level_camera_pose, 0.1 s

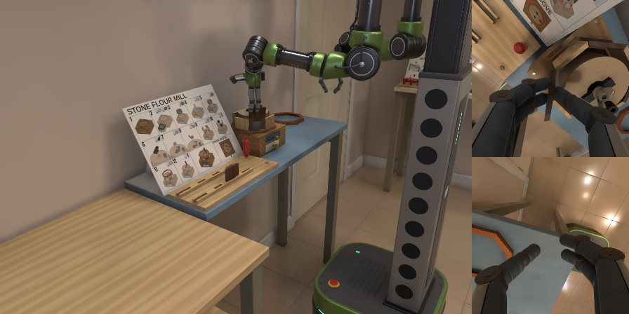R 450 425 1862, 0 100 0, 96 0 -26, 26, tips 0 -22 146, 12 20 147, -12 21 147. L 53 377 1401, 0 100 8, -12 -8 99, 3, tips 0 11 145, 12 -9 147, -12 -10 146. Base. Camera 1387, -1 38 92, 100 3 0
R612606716500600500596500474026t500500500i500500500m500500500 L513594600500600508488492599003t500500500i500500500m500500500 B500500500

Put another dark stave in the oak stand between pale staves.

Rt500499500m500501500 L513599601502600509485491598000t500491496i500508497m500507497
